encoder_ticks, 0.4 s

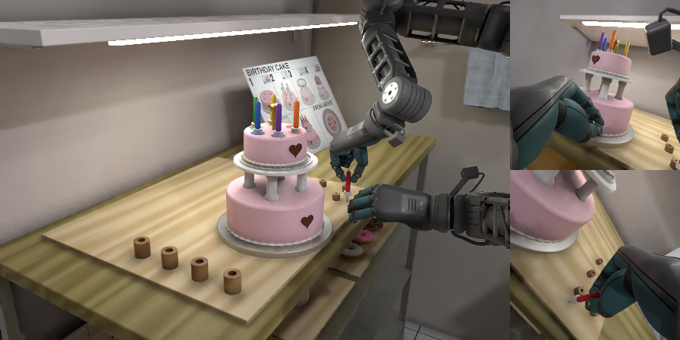R joints 101 32 -120 126 -123 97 -69, 421 -161 932, -11 -31 -94, 94 -34 0, 1, tips 15 34 124, 16 56 126, 7 44 74, -10 40 66. L joints 69 40 -121 129 141 76 -21, 427 3 935, 50 -71 -50, -85 -30 -43, 0, tips 14 -42 124, 21 -51 125, 4 -51 125, -13 -51 122. Torso joints 356. Base. Camera 596 780 1288, 3 -94 -34, -100 -3 0
3201,2409,683,3484,645,3152,1266,1,15,34,124,16,56,126,7,44,74,-10,40,66,2837,2506,673,3510,3648,2917,1811,0,14,-42,124,21,-51,125,4,-51,125,-13,-51,122,356,0,0,2048

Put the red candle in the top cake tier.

3205,2412,686,3487,650,3154,1263,0,17,47,120,18,45,122,7,44,69,-10,40,60,2837,2505,673,3510,3648,2917,1811,0,15,-44,123,22,-49,125,4,-51,125,-13,-51,122,356,0,0,2048
